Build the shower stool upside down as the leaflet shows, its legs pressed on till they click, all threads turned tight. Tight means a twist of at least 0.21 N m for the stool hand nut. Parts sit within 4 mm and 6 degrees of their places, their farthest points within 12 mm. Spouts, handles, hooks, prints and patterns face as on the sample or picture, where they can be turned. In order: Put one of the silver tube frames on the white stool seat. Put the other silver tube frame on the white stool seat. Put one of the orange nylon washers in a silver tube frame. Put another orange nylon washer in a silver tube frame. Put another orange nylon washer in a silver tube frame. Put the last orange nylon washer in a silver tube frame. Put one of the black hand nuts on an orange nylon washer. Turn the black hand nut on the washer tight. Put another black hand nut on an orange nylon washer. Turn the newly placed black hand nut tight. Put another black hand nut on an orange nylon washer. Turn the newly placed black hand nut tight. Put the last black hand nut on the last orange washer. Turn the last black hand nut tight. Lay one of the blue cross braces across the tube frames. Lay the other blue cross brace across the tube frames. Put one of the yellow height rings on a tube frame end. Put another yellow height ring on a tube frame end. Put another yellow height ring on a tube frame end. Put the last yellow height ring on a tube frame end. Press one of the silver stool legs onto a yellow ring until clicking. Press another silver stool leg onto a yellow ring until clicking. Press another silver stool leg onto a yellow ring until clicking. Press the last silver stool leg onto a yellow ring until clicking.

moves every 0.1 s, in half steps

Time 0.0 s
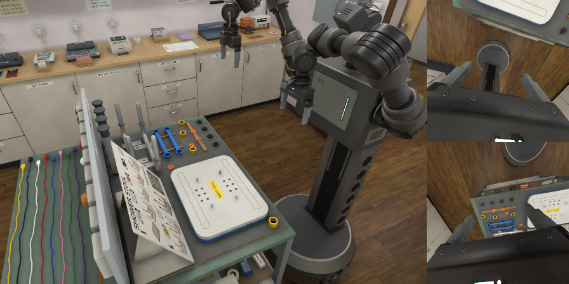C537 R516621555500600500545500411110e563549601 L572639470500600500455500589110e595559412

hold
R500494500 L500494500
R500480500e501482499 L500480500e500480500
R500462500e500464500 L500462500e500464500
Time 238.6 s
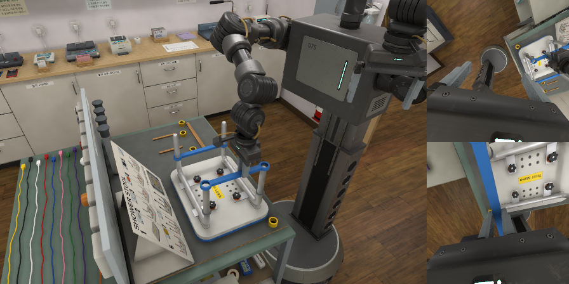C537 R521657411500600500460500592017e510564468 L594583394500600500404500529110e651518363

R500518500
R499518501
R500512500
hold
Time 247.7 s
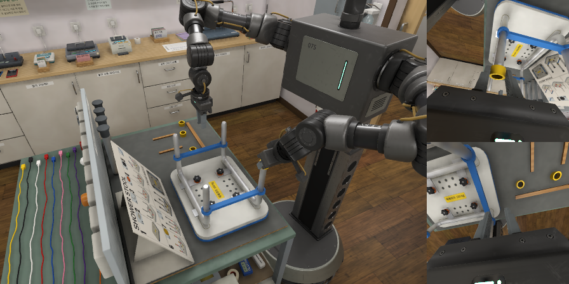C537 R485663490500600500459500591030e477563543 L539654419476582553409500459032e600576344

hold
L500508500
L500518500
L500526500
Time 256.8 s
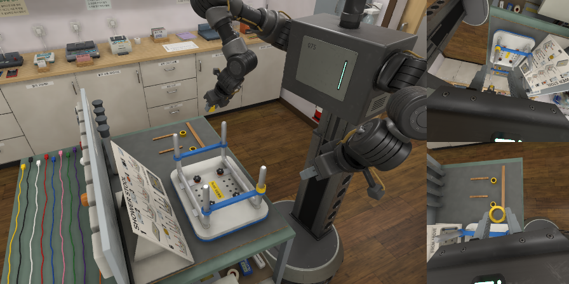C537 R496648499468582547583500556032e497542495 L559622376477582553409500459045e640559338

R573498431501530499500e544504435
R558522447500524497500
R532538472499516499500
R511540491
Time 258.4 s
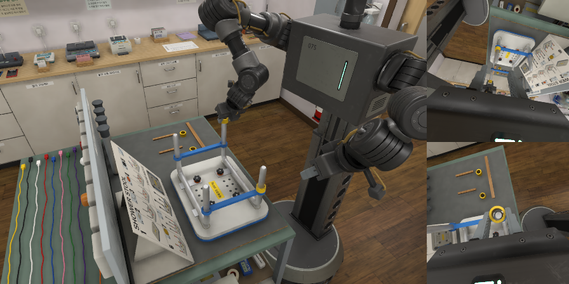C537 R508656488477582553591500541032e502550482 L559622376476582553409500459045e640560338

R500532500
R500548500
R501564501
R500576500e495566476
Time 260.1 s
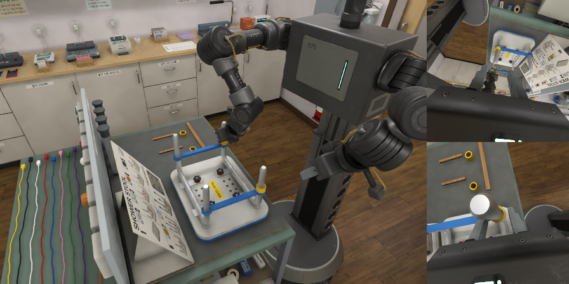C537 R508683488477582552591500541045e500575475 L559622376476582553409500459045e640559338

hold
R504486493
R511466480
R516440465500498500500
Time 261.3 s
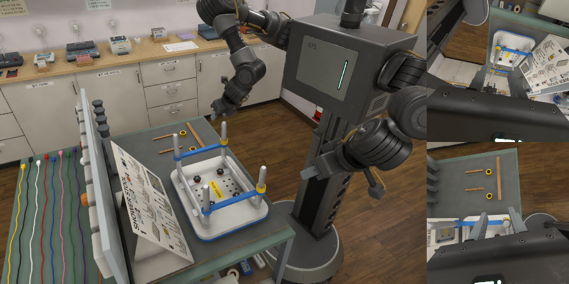C537 R500654493469582548584500555045e500547486 L559622376476582553409500459045e640559338

R438560581500486500500e448548544
R443570576501486501500
R446576573501486501500
R447578571500486500500
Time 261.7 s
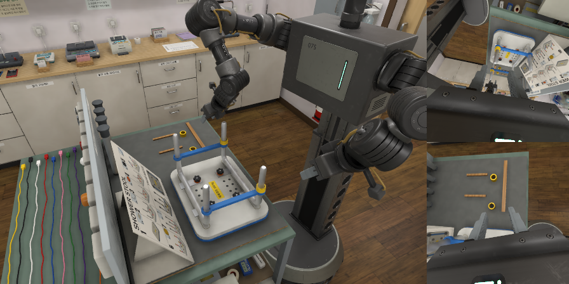C537 R489668508465582545578499562045e490558495 L559622376476582553409500459045e640559338

R446580573500486500500e442588574
R444578571499486501500e441596595
R445574574499486501500e450590604
R447562568499488501500e463568602
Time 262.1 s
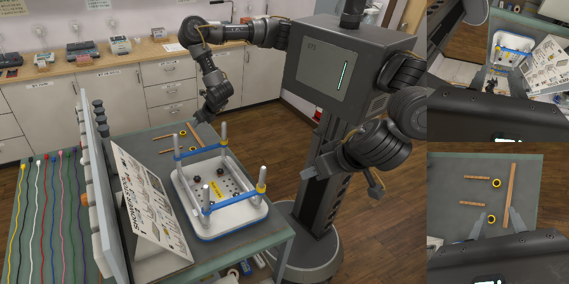C537 R478683523461582541572500569045e479575512 L559622376476582553409500459045e640560338

R458544557500490500500e476550584
R473526538500492500500e487530558
R486510517e494514530
L501502499
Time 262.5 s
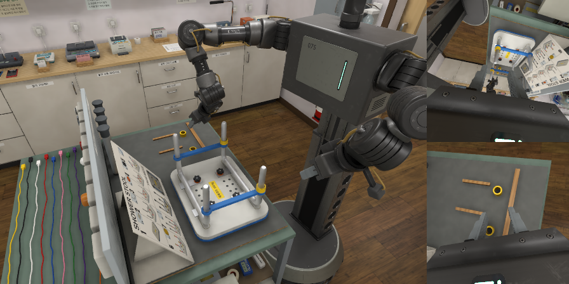C537 R473688529459582540569499572045e476582525 L559622376476582553409500459045e640560338

R500498497
hold
hold
hold
R500504500 L500504500
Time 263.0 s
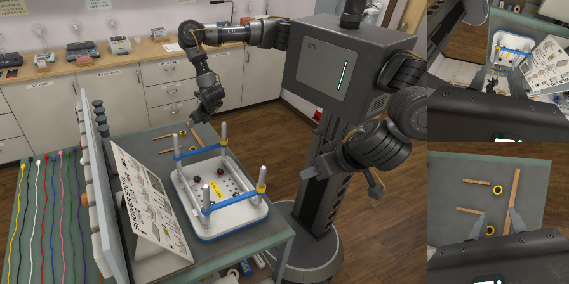C537 R473688529459582540569500572045e475582525 L559622376476582553409500459045e640560338

R500518500e500518497 L500518500e497518500
R500534500e500536497 L500534500e497534500
R500546500e500548497 L500546500e500544500
R500542500e500544500 L500542500e500542500
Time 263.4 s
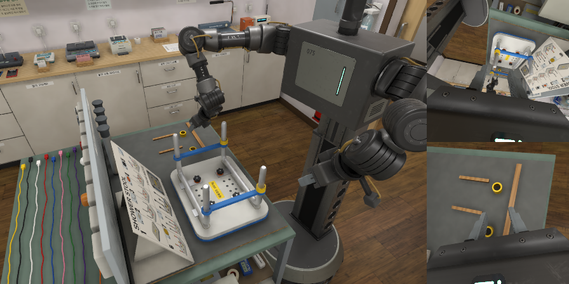C537 R473695529459582540569500572045e475588525 L559629376477582553409500459045e640565338

R500532500e500536500 L500532500e499536501
R501516501
hold
hold
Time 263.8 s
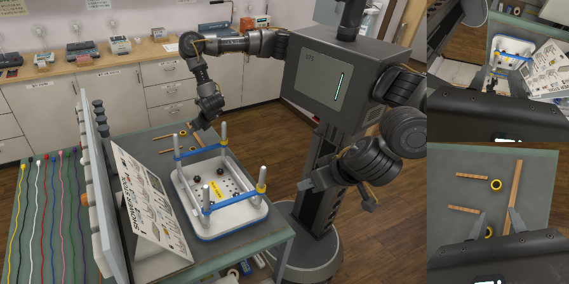C537 R473698529459582540569500572045e475592525 L559632376476582553409500459045e640570338

L501502501
hold
R499500499500500500503
R490506510501494501500
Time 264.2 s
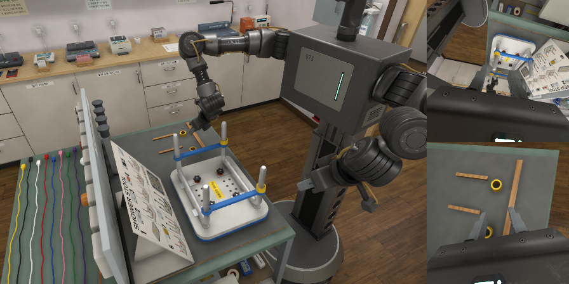C537 R473698529459582540569500573045e475592525 L559632376476582553409500459045e640570338

R480516528501484501500e493520548 Le499500501
R465530549500474500500e491530595 L500500500
R454542564497466500500e495538643
R453540565499464501500e507540660
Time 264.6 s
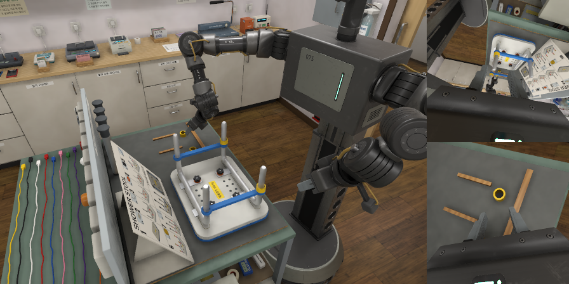C537 R466704539452582531554500584048e474597541 L559633376476582553409500459045e640569338

R462534558499470501500e520538655
R474516536499480501500e521518604
Re513506548
hold
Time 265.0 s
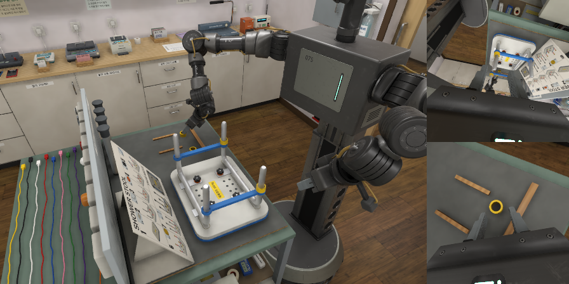C537 R461707545448582525544500590048e478602562 L559632376476582552409500459045e640570338

hold
hold
R499502501500500500500
hold
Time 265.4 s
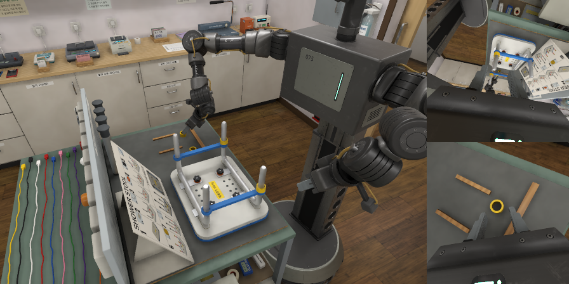C537 R461708545448582525544500590048e478602562 L559632376476582553409500459045e640570338

R493510502e505514513
R483526503e509528525
R475538509e514536529
R472540512e514536535
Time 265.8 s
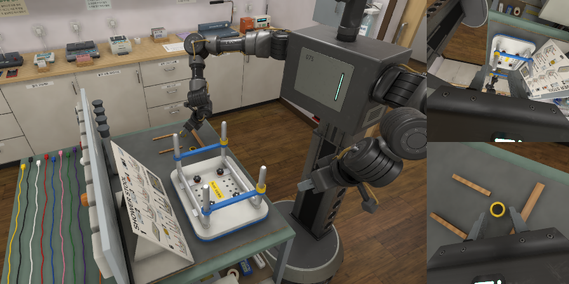C537 R458713546448582526544500590048e479606566 L559632376476582553409500459045e640570338

R481530509e512528525
R492514506
hold
R501500499500500500460
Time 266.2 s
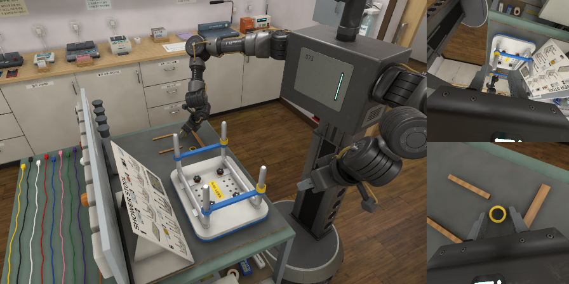C537 R456716547448582525544500590048e481610569 L559632376476582553409500459045e640570338

R501500499500500500460
R500500500500500500460
R501500501500500500460
R501500501500500500467
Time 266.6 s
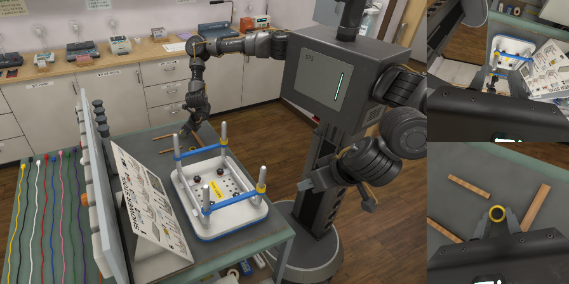C537 R456716547448582525544500590032e480610569 L559632376476582553409500459045e640570338

hold
hold
hold
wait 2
R500476497500498500500e506496517
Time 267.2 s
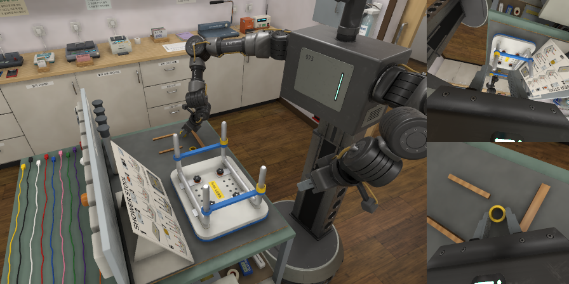C537 R456716547448582525544500590032e480610569 L559632376476582553409500459045e640570338

R500450492500494500500e513492536
R500424470500486500500e508482532
R501414449500480500500e496466502
R502408428500474500500e486452474
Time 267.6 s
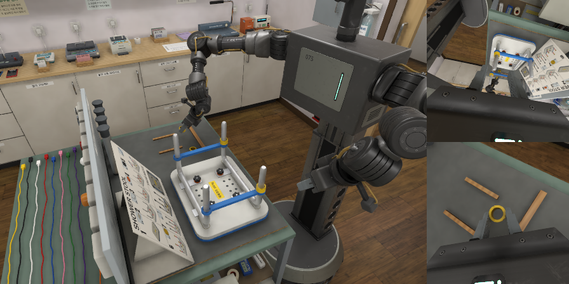C537 R456703542447582521536500593032e482606574 L559632376476582552409500459045e640570338

R501408416500472500500e480442457
R503412412501472501500e478434441 Le499498501
R503414412501472501500e479426434
R504414411500472500500e485420434
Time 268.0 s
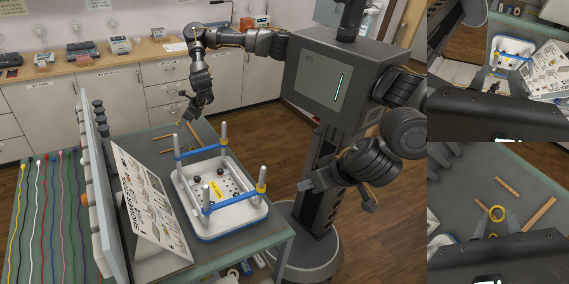C537 R457685525443582510518500598032e478593564 L559632376476582553409500459045e640569338

R505420412500472500500e492420438
R502418409500472500500e499420445
R504418408500472500500e504430449
R505420406500472500500e507436457
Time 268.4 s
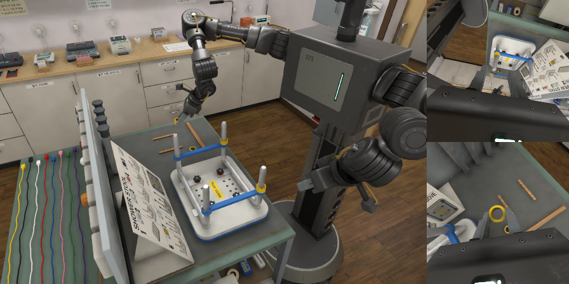C537 R458669507442582499499500600032e477578553 L559633376477582553409500459045e640570338

R504420405500472500500e513426454
R505424404499472499500e515430457
R506428402499472499500e516442460
R506436396500472500500
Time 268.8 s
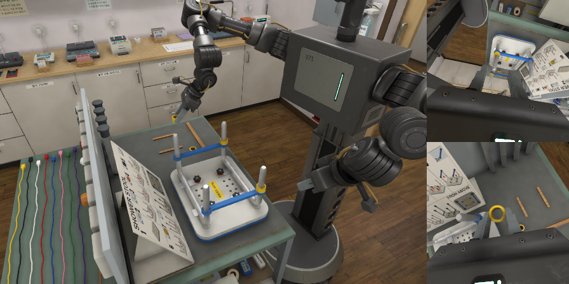C537 R459654488444582488480500598032e480565544 L559632376476582553409500459045e640569338

R506450394500472500500
R505478401500474500500
R506508418500478500500
R502532450499486499500
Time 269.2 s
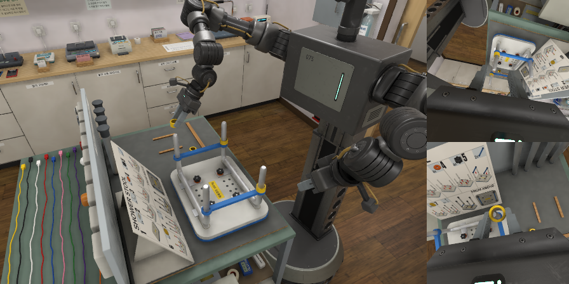C537 R460649469447582479463499593032e480563534 L559632376476582553409500459045e640569338

R501538479497492500500
R499528499
R500514503
R501504501500500500500
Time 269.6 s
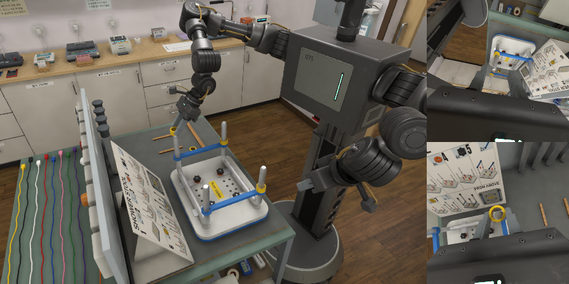C537 R460654466447582476460500591032e479567532 L559632376476582552409500459045e640569338

hold
hold
hold
hold
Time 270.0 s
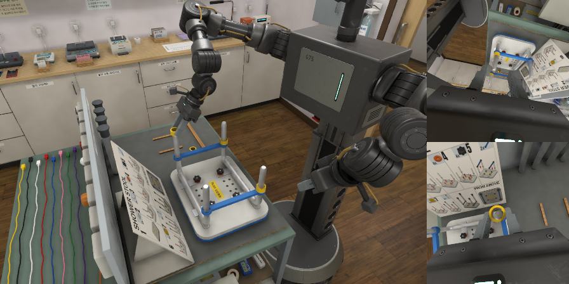C537 R460654466447582477460500591032e479567532 L559632376476582553409500459045e640569338

hold
hold
R500508500
R500518500
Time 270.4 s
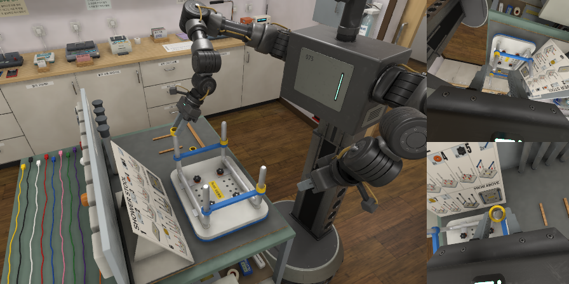C537 R460655466447582477460500591032e479568532 L559632376476582553409500459045e640569338

R499528501
R499532501
R500548500
R500564500
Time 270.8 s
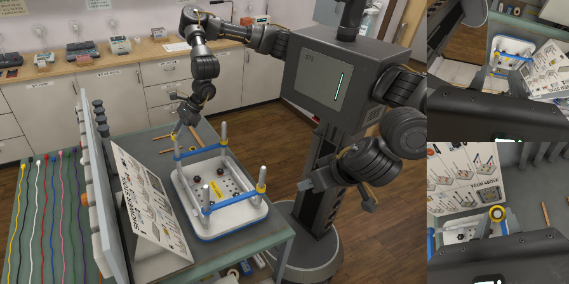C537 R460661466447582477460500591032e478573531 L559632376476582553409500459045e640569338

R501578501
R501580501
R501572501
R500558500
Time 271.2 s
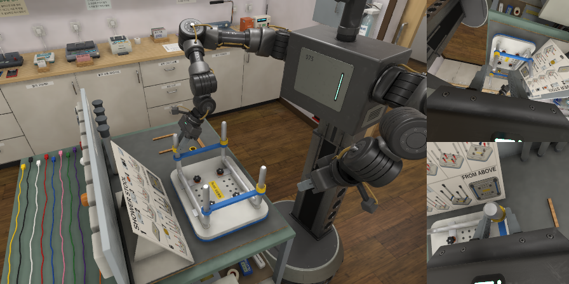C537 R460677466447582477460500592032e476584529 L559632376476582553409500459045e640569338

R500542500
R503528500
hold
hold
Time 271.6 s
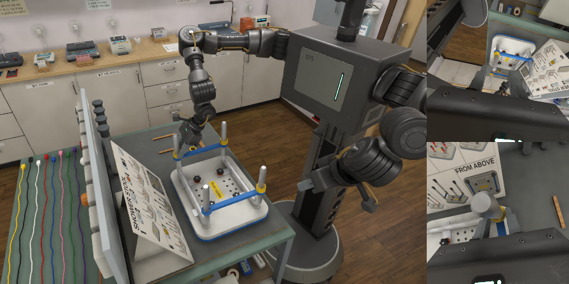C537 R460683466447582477460500592032e475589529 L559632376476582553409500459045e640569338

hold
R500502500500500500513
hold
hold
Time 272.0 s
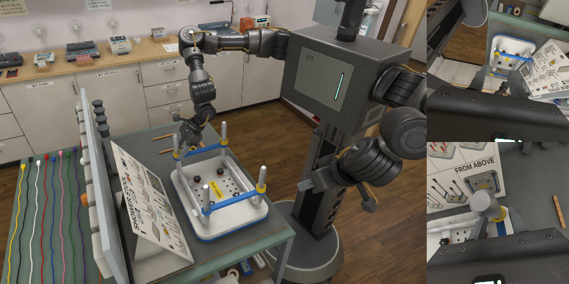C537 R460683466447582477460500591045e475590529 L559632376476582553409500459045e640569338

hold
R501494501
R513476507
R527456515
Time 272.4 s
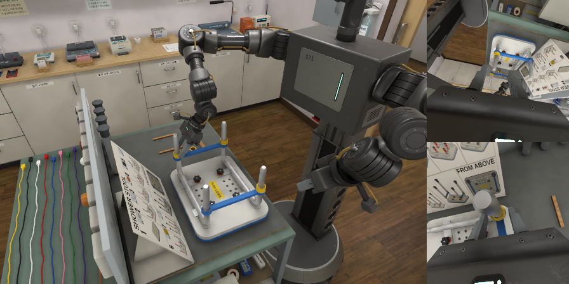C537 R461680467447582476460500591045e475588529 L559632376476582553409500459045e640569338

R541446533500498500503e505450513
R546452551500496500500
R544474579500494500500
R538498601501492499500
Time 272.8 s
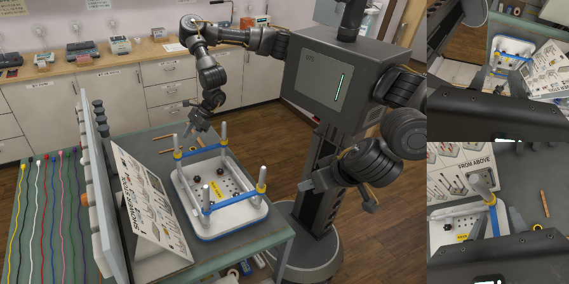C537 R470673478448582475457500590048e476581535 L559632376476582553409500459045e640569338

R532524612501490499500e497542620
R528540611500490500500e506568643
R526556604500490500500e521584656
R525566597500492500500
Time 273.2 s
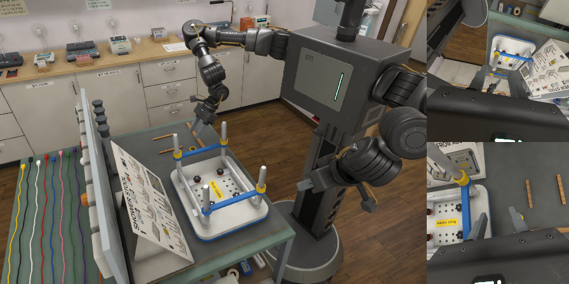C537 R476681499450582472451500587048e477592561 L559632376476582553409500459045e640569338

R526576590500492500500
R521582583500492500500
R510586572500490500500
R499586557499490501500
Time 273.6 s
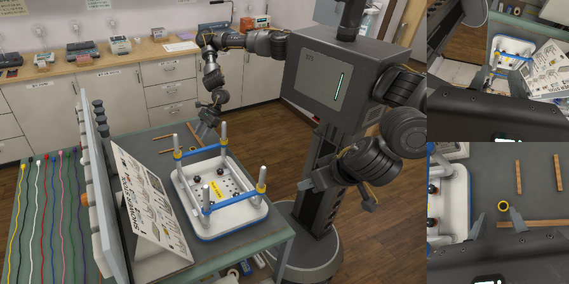C537 R479698515452582470446500584048e491608591 L559632376476582553409500459045e640569338

R487574526
R479556499
R483532486
hold
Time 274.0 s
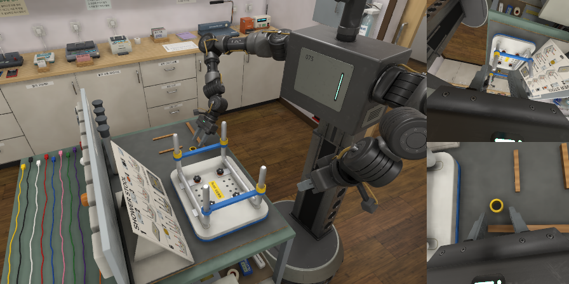C537 R476708516452582468444500583048e495615595 L559632376476582553409500459045e640569338

hold
R501498501
hold
hold
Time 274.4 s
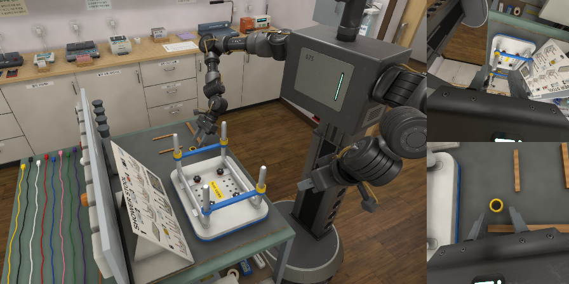C537 R476707516452582468444500583048e495615595 L559632376476582553409500459045e640569338

hold
hold
R499500499
hold
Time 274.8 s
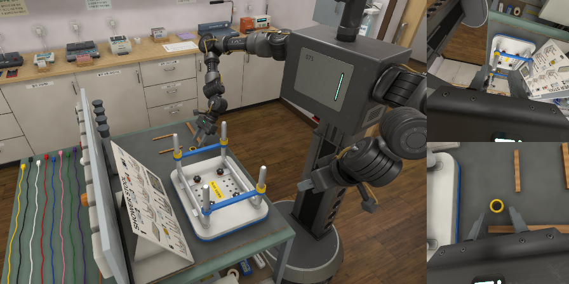C537 R476708516452582468444500583048e495615594 L559632376476582553409500459045e640569338

hold
hold
R491516492e488504481
R482532484e480512468
R475540480e480520462
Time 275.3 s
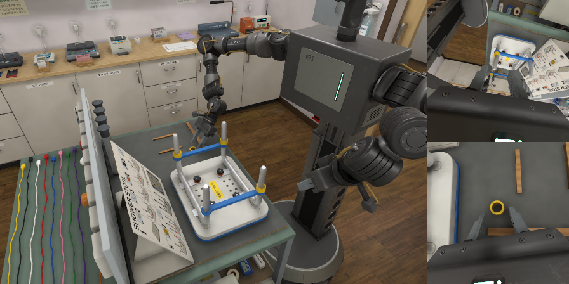C537 R474710514452582468444500583048e493616591 L559632376476582552409500459045e640569338

R478538482e488522472
R487524491
hold
hold
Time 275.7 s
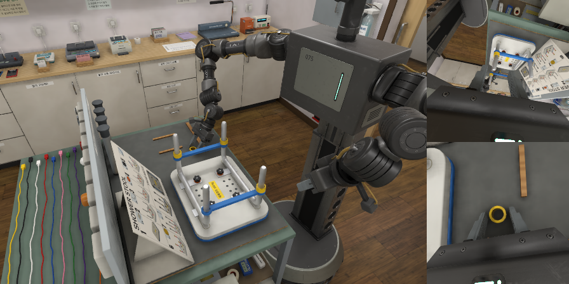C537 R471716512452582468444500583048e491619587 L559632376476582553409500459045e640569338

R500498500500498500460
R500498500500498500460
R500500500500500500460
R500500500
